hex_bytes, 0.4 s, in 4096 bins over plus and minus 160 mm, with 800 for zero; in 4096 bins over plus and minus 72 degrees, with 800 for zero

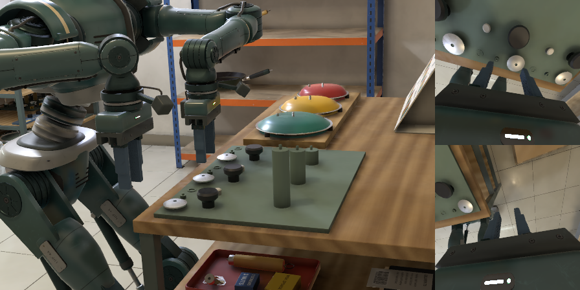R -166 347 1036, 0 100 -1, -36 -1 -93, 29. L -47 393 1320, 0 100 0, -26 0 -97, 58. Base. Camera 461, -2 28 96, 100 6 0

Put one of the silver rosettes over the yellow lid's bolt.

800800800800800800BBF7C28F987680680987E783800800800
